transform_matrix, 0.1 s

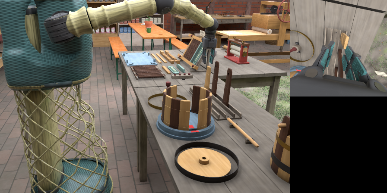R 938 119 235, -1 0 -100, 100 -5 -1, 34. Base. Camera 329 -1619 666, 10 93 -36, 99 -11 1
matrix: 0.052 0.999 -0.009 0.938 0.999 -0.052 0.000 0.119 0.000 -0.009 -1.000 0.235; gripper: 0.034
base: 0.000 0.000 0.000

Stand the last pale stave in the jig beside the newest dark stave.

matrix: -0.057 0.998 -0.001 0.955 0.998 0.057 -0.002 0.132 -0.002 -0.001 -1.000 0.228
